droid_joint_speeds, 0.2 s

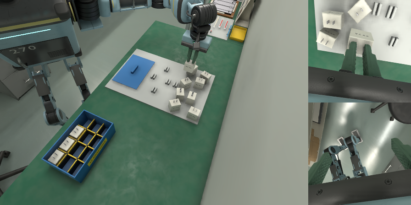R joints 152 75 -76 141 -51 109 -91, 280 -298 258, 0 0 -100, -26 -97 0, 110. L joints 114 90 -70 92 -90 101 -50, 415 604 140, 1 0 -100, -79 -61 -1, 13. Torso joints 311. Base. Camera 908 152 682, -51 29 -81, 43 90 5

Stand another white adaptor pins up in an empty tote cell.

[0.00, 0.00, 0.00, 0.00, 0.00, 0.00, 0.00, 0.00, 0.11, -0.14, 0.24, 0.43, 0.11, 0.33, 1.16, 1.00, 0.000, 0.000, 0.000, 0.00]
